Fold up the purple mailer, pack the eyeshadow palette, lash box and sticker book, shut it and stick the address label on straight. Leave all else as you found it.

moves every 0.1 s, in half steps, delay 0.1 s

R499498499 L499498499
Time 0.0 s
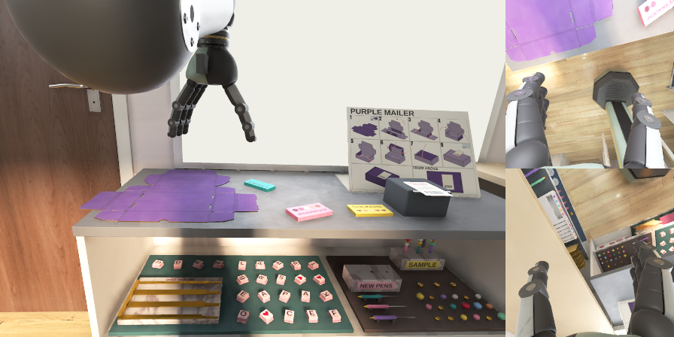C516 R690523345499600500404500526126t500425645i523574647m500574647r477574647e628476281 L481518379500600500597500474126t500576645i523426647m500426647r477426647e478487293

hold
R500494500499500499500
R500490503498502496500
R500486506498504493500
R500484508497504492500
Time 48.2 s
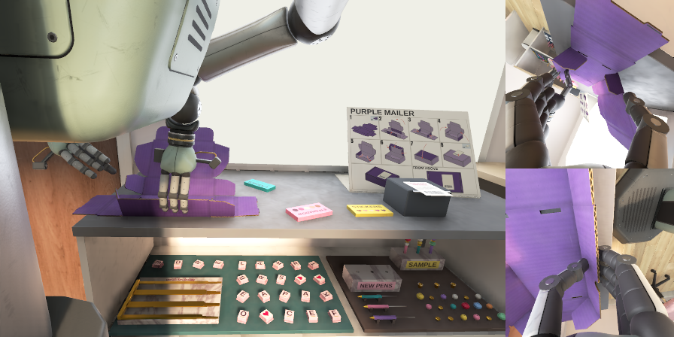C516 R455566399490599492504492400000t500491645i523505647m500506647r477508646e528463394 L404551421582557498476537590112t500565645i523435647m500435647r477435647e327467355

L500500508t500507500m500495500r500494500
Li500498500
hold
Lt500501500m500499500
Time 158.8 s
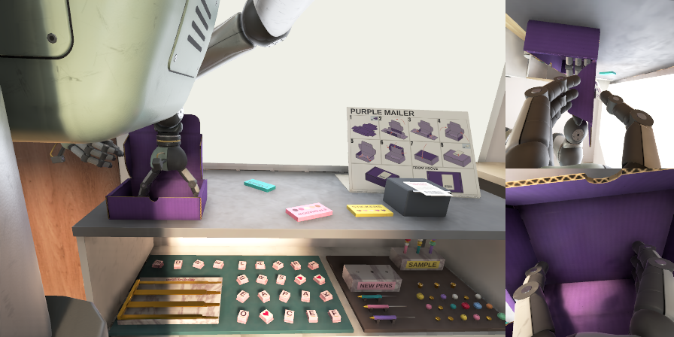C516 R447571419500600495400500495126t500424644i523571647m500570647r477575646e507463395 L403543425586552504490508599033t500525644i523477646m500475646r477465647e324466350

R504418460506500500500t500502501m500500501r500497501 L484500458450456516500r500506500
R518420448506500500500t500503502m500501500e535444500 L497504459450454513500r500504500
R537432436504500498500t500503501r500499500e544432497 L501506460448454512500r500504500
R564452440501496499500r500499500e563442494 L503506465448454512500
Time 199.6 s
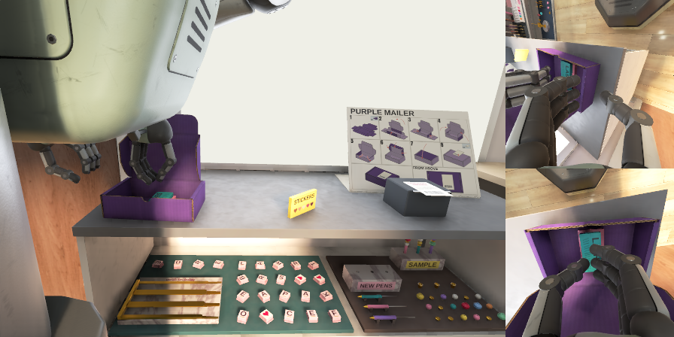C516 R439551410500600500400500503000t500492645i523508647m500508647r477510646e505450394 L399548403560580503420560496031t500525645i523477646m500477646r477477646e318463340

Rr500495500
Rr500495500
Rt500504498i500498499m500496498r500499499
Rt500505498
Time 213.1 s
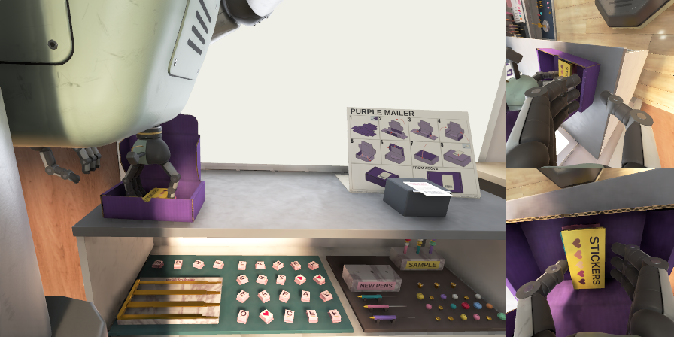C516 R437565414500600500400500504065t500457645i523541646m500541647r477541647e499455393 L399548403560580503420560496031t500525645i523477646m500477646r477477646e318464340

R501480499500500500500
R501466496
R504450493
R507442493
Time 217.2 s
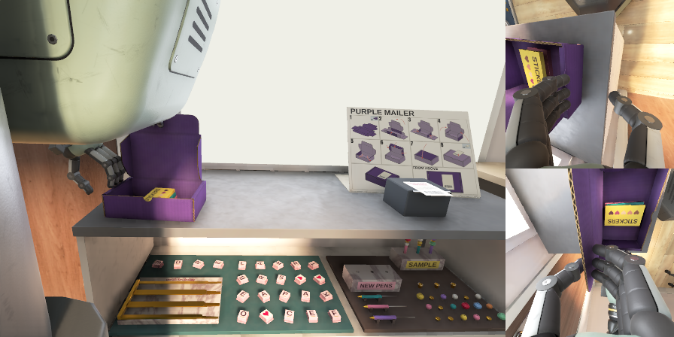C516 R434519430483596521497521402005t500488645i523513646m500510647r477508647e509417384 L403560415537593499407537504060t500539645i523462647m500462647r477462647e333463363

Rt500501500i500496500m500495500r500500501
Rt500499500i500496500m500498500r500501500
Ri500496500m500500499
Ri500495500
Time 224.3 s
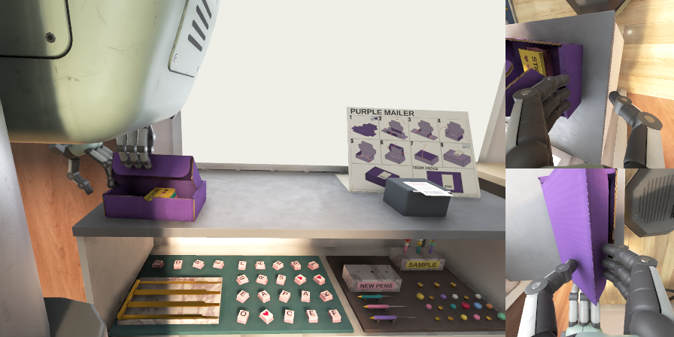C516 R434542408501599512496512401037t500472645i523527647m500527647r477527646e499435390 L403560415537593499407537503059t500539645i523462647m500462647r477461647e333463363

R502536480544500500500
R502536483542500499500i500498500
R502538483542500499500r500498500
R501530484531500499500t500501500i500498500m500497499
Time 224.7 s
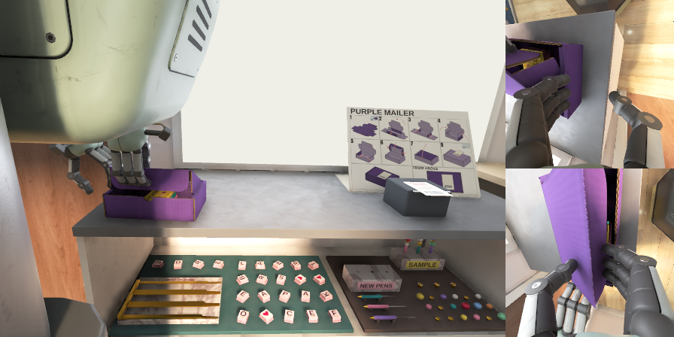C516 R434550403502589545497545411036t500472645i523526647m500526647r477526646e486439388 L403560415537593499407537503059t500539645i523462647m500462647r477461646e333463363

R501518487503500500500r500497500e484508496 Lr500495501
R502508489477500501500i500498500
R503504494468500503500r500497500 Li500507499r500496501
R501506496463500501500t500504499
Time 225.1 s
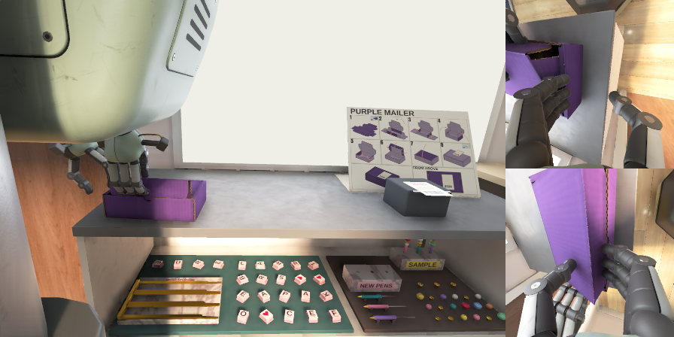C516 R434553401502592540497540408037t500470645i523525647m500525647r477525647e486440388 L403560415537593499407537503059t500539645i523462647m500462647r477461647e333463363

R501506496463500501500t500505499i500501500m500501500r500501500
R501508496463500501500i500501500
R500508497463500501500 Li500499500
R501508499465500503500t500505500 Li500495500
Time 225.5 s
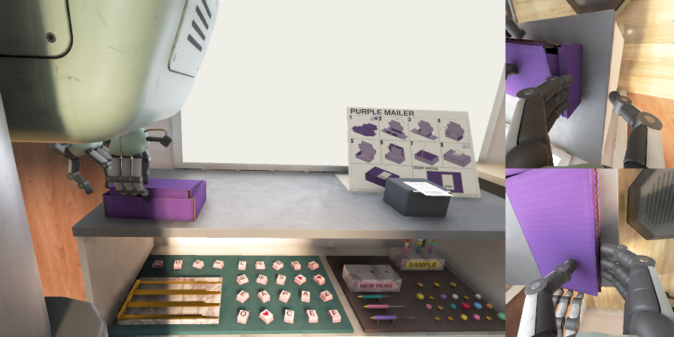C516 R434554400501599514496514401035t500472645i523525647m500525646r477525647e495442391 L403560415537593499407537504060t500539645i523468646m500461646r477461647e333463363

R503510500465500503500t500504500 Li500494500r500497500
R503510500469500501500 Li500496500
R501506501483500501500 Lr500498500
Li500499501m500504501
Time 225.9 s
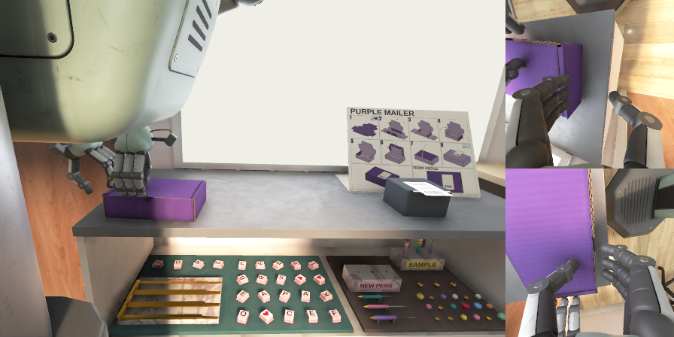C516 R434556400500600491496491401032t500475645i523525647m500525646r477525647e498447392 L403560415537593499407537504060t500539645i523463646m500462646r477461647e333463363

Rt500500499
Rt500499500
Lr500499500
R503504500
Rt500498500 Lm500505500
Rt500497501
Rt500496501
Lr500500501
Rt500495501
R503496500t500500501i500497500m500498500r500497500 L497500492499500499500t500497500i500503500r500502500
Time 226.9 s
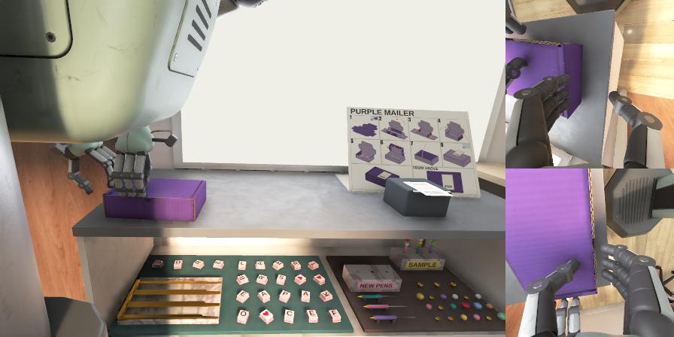C516 R434556400500600490496490401032t500476644i523525647m500525646r477525647e498448393 L403560415537593499407537504060t500539645i523462647m500462646r477461647e333463363

R504476498t500503501i500494500m500495500r500495500 L488482481498500487500t500494500i500506500m500507500r500506500
R514454497504500501500r500495500e517460497 L479462470499500477500t500491500i500509500m500508500r500509499
R539444493516500501500t500502500i500499500m500499500r500499500e541448497 L475450465499500472500t500489500i500511500m500509500r500511500
R556446490523500499500t500505498i500497499m500498499r500497499 L482456469499500477500t500488500i500512500m500511500r500512500
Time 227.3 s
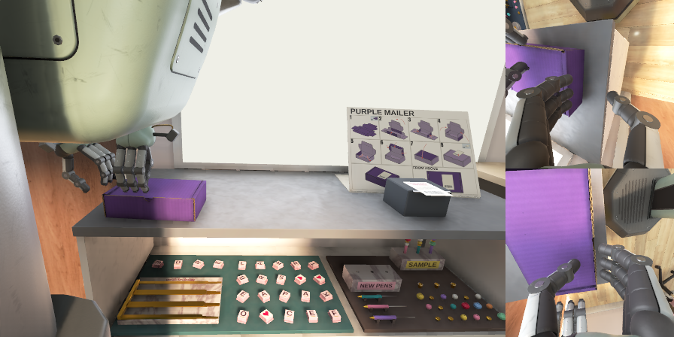C516 R435552400499600491496491400027t500477645i523521647m500522646r477521647e500443392 L400557412545589498411545503049t500535645i523467647m500468647r477466647e327463356

R558458491521500498500t500501500i500499500m500499500r500499500 L492476485500500489500t500488500i500511500m500511500r500512500
R545474496517500499500t500501500i500499500r500499500 Lt500496499i500503499m500503499r500503499
R523488499t500506498i500497499m500498499r500497499 Lt500500501i500501500m500501500r500501500
Rt500511496i500494498m500495498r500494498 Lt500498500i500503500m500502500r500503500
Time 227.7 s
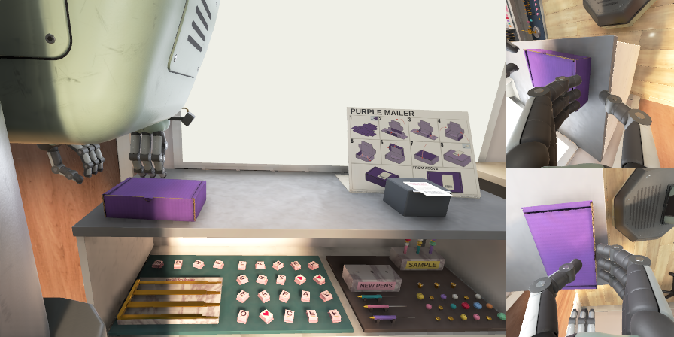C516 R446543398500600507496507400024t500479644i523519647m500520646r477520646e510434391 L398551408554584498416554503026t500523645i523479647m500479647r477478647e323462349

Rt500499500i500500501m500501500r500500501 Lt500496499i500502500m500502500r500502500
Rt500496502i500502501m500501501r500502501 Lt500485495i500508498m500507498r500508498
Lt500498500i500501500m500502500r500502500
Rm500500501 Lt500497500i500502500m500502500r500502500
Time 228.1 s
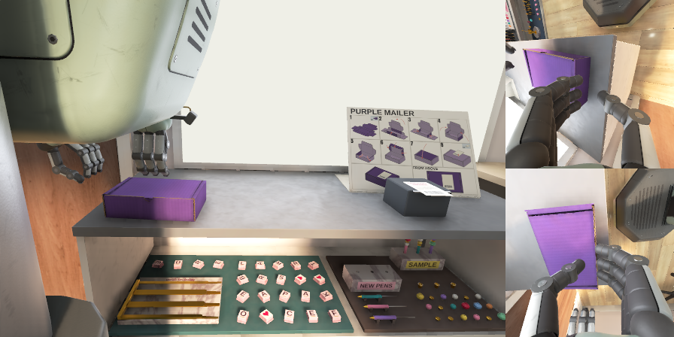C516 R446542399500600507496507400019t500482643i523518647m500519646r477518646e511434391 L397551409555584498416555503020t500519644i523482646m500481646r477481646e323462349

L504498498t500504502i500498501m500499501r500499501
hold
L503498497
hold
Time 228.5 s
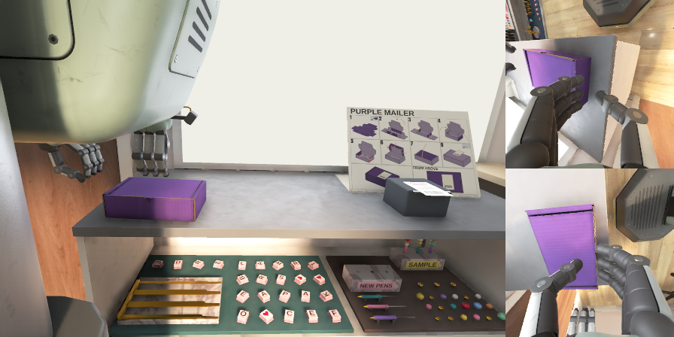C516 R446542399500600507496507400022t500480645i523519647m500519647r477519647e511434391 L398551408554584498416554503019t500519644i523482647m500482646r477482647e323462349

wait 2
R501500501 L501500501 B499500500
R502500504 L502500504 B498500500
R502498507 L502498507 B496500500
R502498510 L502496510 B493500500
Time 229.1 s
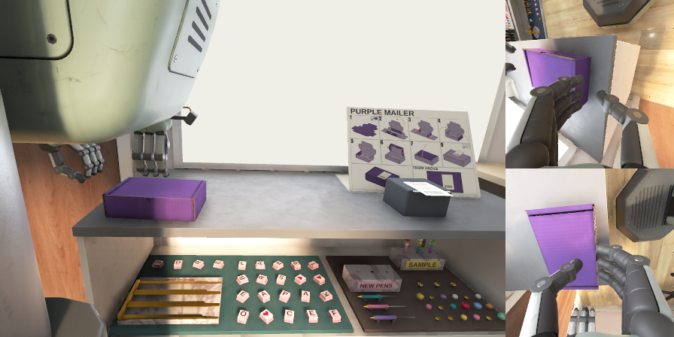C516 R446543399500600507496507400021t500480645i523519647m500519647r477519647e511434391 L398551409554584498416554503020t500519645i523482647m500482646r477482647e323462349

R500498514 L502496513 B491500500
R501498517 L501498517 B490500500
R502498521 L501498523 B488500500
R501500525 L501500525 B487500500
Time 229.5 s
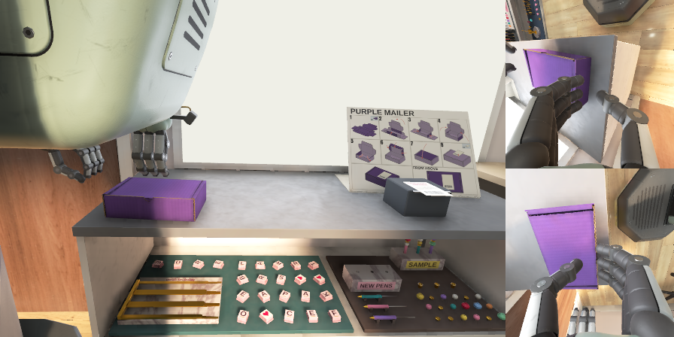C516 R446542399500600507496507400021t500480645i523519647m500519647r477519647e511434387 L398551409554584498416555503020t500519645i523482647m500482646r477482647e324462348

R501500525 L501498525500500500500 B486500500
R500498527 L501498528 B485500500
R500498530 L500498530 B484500500
R500498530 L500498530 B484500500
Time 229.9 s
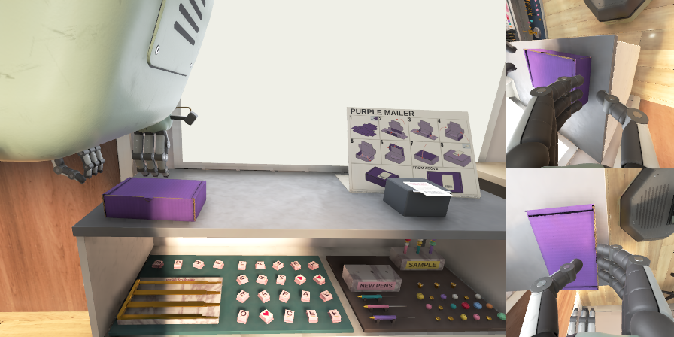C516 R446542399500600507496507400021t500480645i523519647m500519647r477519647e510435380 L398551409555584498416555503020t500519645i523482647m500482646r477482647e329463345

R501500528 L500496530 B484500500
R501500528 L501498531 B484500500
R501498528 L501498528 B484500500
R501498528e484500499 L502498527 B485500500
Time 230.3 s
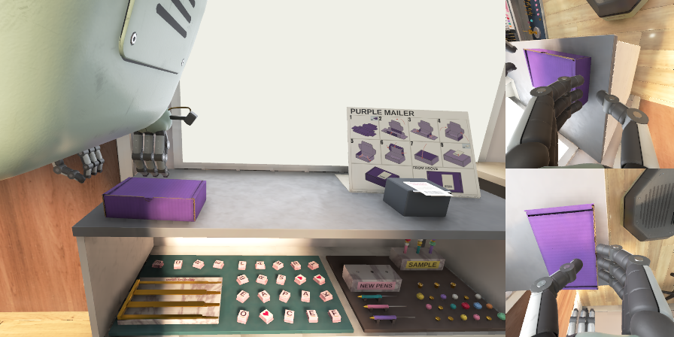C516 R446543399500600507497507400021t500480645i523519647m500519647r477519647e510436375 L398551409555584498416555503020t500519645i523482647m500482646r477482647e332463344

R501498525 L501498523 B487500500
R501498523 L501498523 B488500500
R502500518 L501500520 B489500500
R502498515 L502498515 B491500500
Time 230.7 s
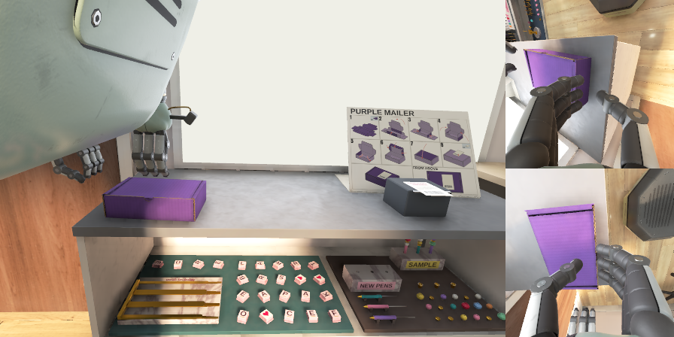C516 R446543399500600507497507400021t500480645i523519647m500519647r477519647e508436367 L398551409555584498416555503020t500519645i523482647m500482646r477482647e337462342

R500498511 L500498511 B493500500
R500498508 L502498510 B495500500
R500498506 B497500500
L501498501
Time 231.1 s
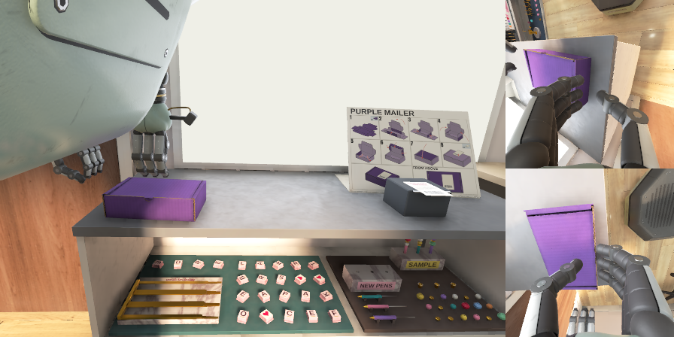C516 R446543399500600507497507400021t500480645i523519647m500519647r477519647e507436365 L398551409555584498416555503020t500519645i523482647m500482646r477482647e339462341

hold
hold
R503498497
hold
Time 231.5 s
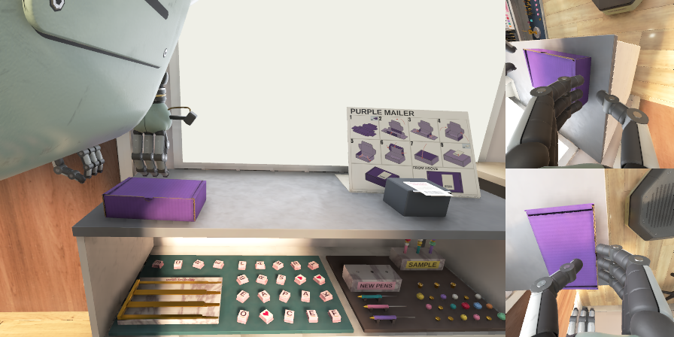C516 R446543399500600507497507400021t500480645i523519647m500519647r477519647e507436365 L398551409555584498416555503020t500519645i523482647m500482646r477482647e339462341

hold
hold
R537498502504498501500 L510490510500500497500
R574498506510496501500 L519482523500500492500
R605496511513494501500 L531474534500500489500
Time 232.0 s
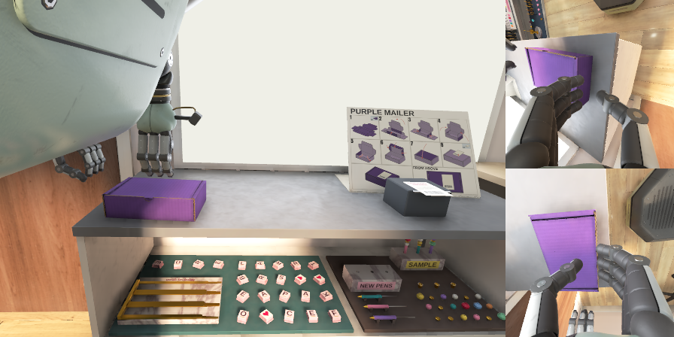C516 R451542399500600510497509400022t500480645i523519647m500519647r477519647e510436365 L399550410556583498417556503020t500519645i523482647m500482646r477482647e339462341

R621496511516494501500 L534470540500500489500
R625496513516494501500e608482481 L530472536501500490500
R625498510516492501500e614498475 L522478526501498490500
R626496511516492501500e626516467 L512486514
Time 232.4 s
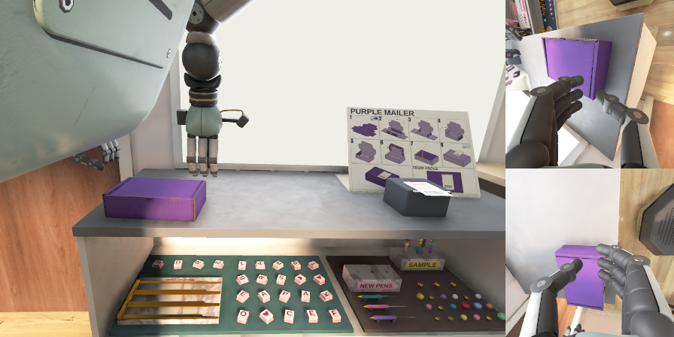C516 R476542403498598521502521402022t500480645i523519647m500519647r477519647e532432363 L405545419563578498422563503020t500519645i523482647m500482646r477482647e346462347

R629498511516494501500e633534457
R628498513516494501500e630544446
R626498514516494501500e625548433
R626496514517494499500e613538423
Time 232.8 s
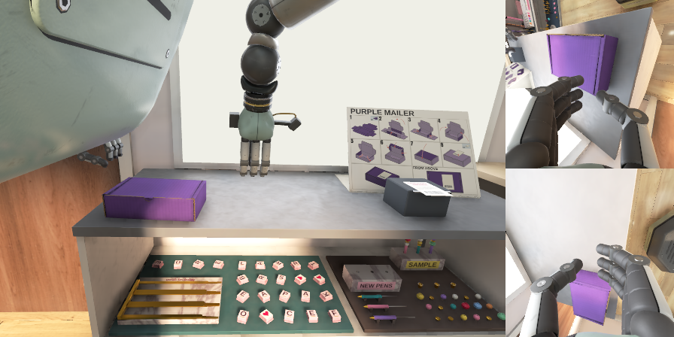C516 R504542406496595532507532405022t500480645i523519647m500519647r477519647e561437352 L406544420564577498423564502020t500519645i523482647m500482646r477482647e347463348

R626498511518494501500e603538413
R625498507518494501500e596544403
R623498503517494502500
R622498499517494502500
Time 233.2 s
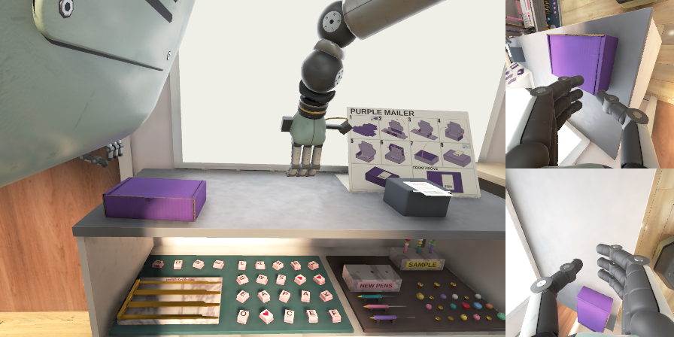C516 R535541408493589545511545412022t500480645i523519647m500519647r477519647e589449327 L406543420564577498423564502020t500519645i523482647m500482646r477482647e347463348

R621500493517494502500
R618502485518496501500
R618504479520498502500
R615502479519498504500
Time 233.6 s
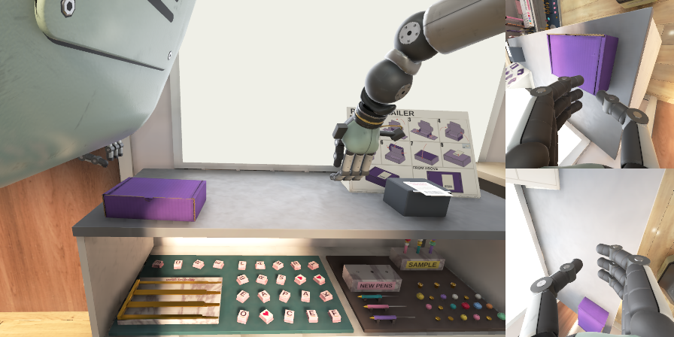C516 R558542406491583555513555418022t500480645i523519647m500519647r477519647e599456308 L406543420564577498423564502020t500519645i523482647m500482646r477482647e347463348

R614502478519496504500
R614502478519496504500
R614504478519498504500
R615504476519498504500
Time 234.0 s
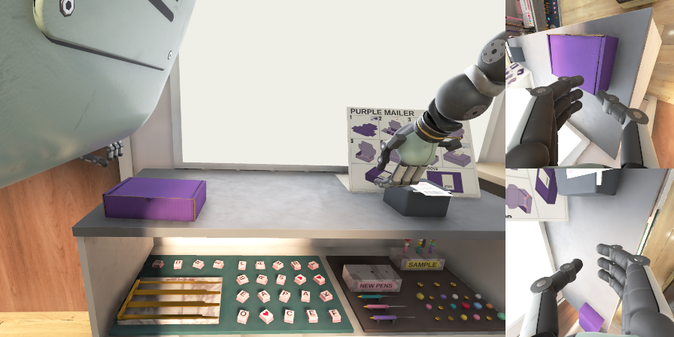C516 R583543402487575565513566426022t500480645i523519647m500519647r477519647e603463285 L406543420564577498423564502020t500519645i523482647m500482646r477482647e347463348

R615502476519498504500
R615502479519498504500
R611502478519498504500
R596502480517498502500
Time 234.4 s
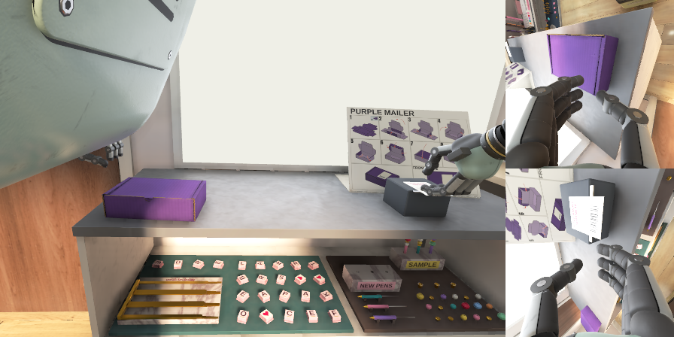C516 R609543397484565574512576436022t500480645i523519647m500519647r477519647e602465275 L406543420564577498423564502020t500519645i523482647m500482646r477482647e347463348

R580502482513498501500
R542498490507498501500
R511498497503500500500
hold
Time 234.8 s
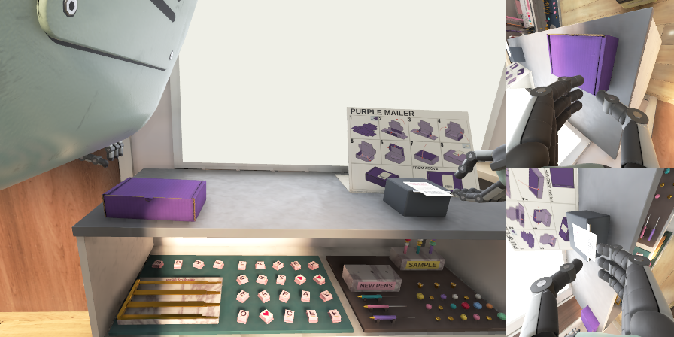C516 R623544394482559579513581442022t500480645i523519647m500519647r477519647e602465276 L407543420564577498423564502020t500519645i523482647m500482646r477482647e347463348

hold
hold
R500496497
L497498497
L494498497
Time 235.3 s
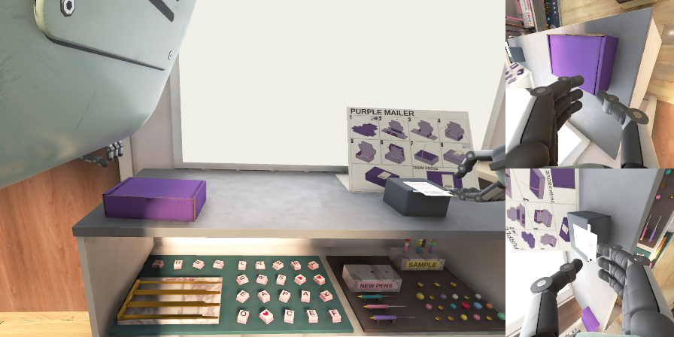C516 R623544395483559579513581442022t500480645i523519647m500519647r477519647e602465275 L406543420564577498423564502020t500519645i523482647m500482646r477482647e347463348

hold
hold
hold
R496516510511500502500
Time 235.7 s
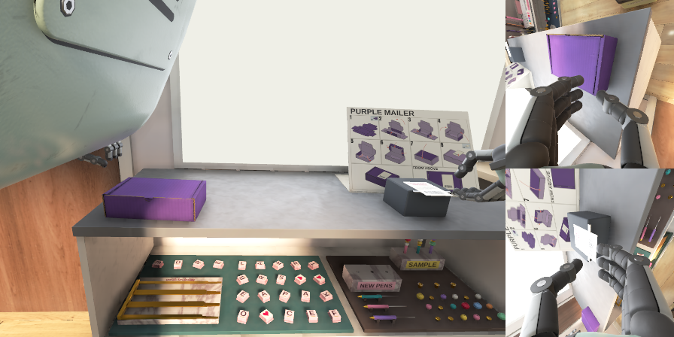C516 R623544395483559579513581442022t500480645i523519647m500519647r477519647e602465275 L406543420564577498423564502020t500519645i523482647m500482646r477482647e347463348

R495532520523500505500
R496536521524498506500
R498532520521498504500
R491526519517498502500
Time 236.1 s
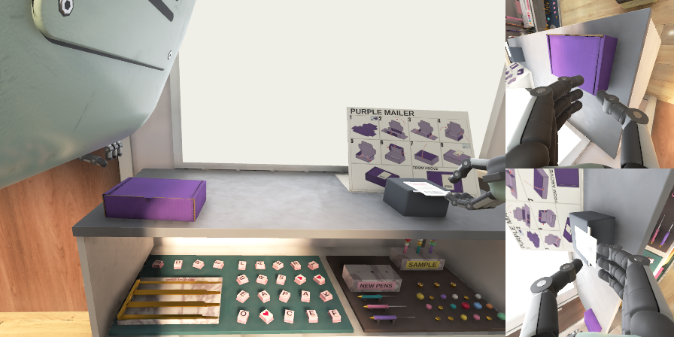C516 R622549398481549585510587453022t500480645i523519647m500519647r477519647e602465285 L406543420564577498423564502020t500519645i523482647m500482646r477482647e347463348

R482518522510498504500
R485512525e487526546
R490508526503500500500e491524524
R493508516
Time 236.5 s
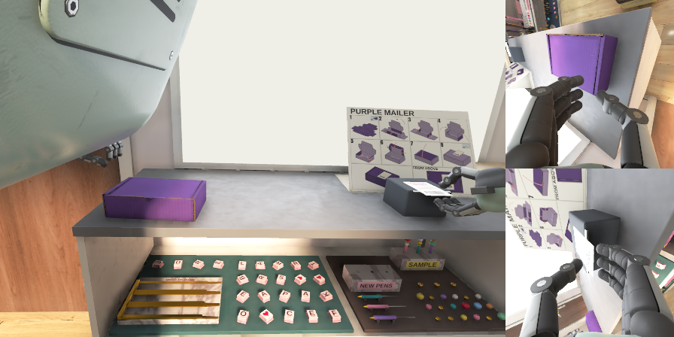C516 R620555405478541588509591460022t500480645i523519647m500519647r477519647e600470301 L406543420564577498423564502020t500519645i523482647m500482646r477482647e347463348

hold
hold
hold
hold
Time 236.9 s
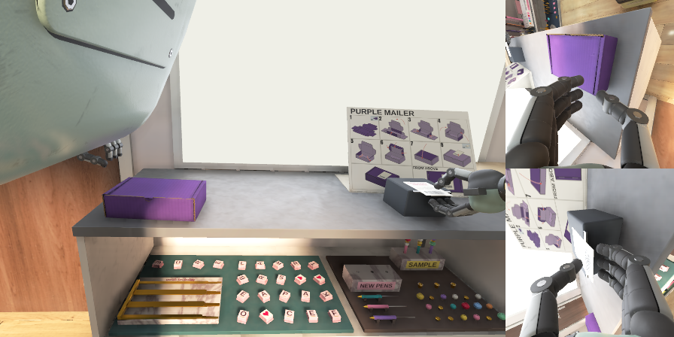C516 R620556406478541589510591460022t500480645i523519647m500519647r477519647e599471302 L406543420564577498423564502020t500519645i523482647m500482646r477482647e347463348

hold
hold
R496494499
hold
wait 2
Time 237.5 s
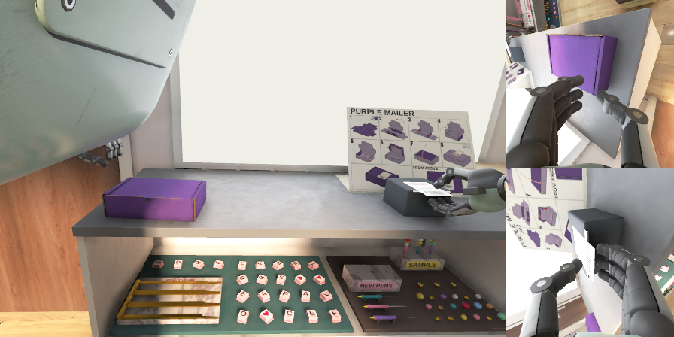C516 R619555406478541589510591460022t500480645i523519647m500519647r477519647e600470302 L406543420564577498423564502020t500519645i523482647m500482646r477482647e347463348

Rt500508500i500492500m500492500r500492500
Rt500518495m500486495
Rt500519495i500494500m500486495
Rt500515495m500486494
Rt500512496m500487494
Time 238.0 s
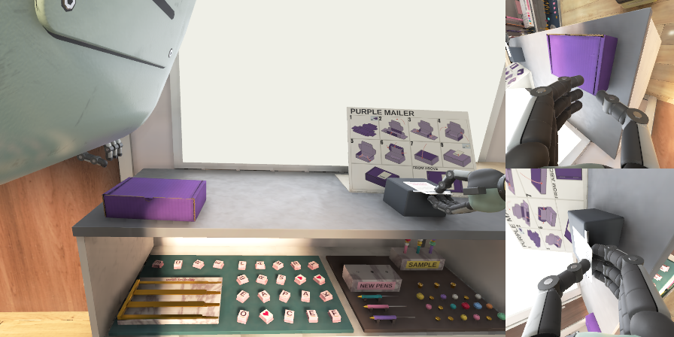C516 R619555406478541589510591460000t500493642i523512647m500509644r477512647e600470302 L406543420564577498423564502020t500519645i523482647m500482646r477482647e347463348

R497498497t500516493m500487493
Rt500518491
Rm500486493
Rm500484492
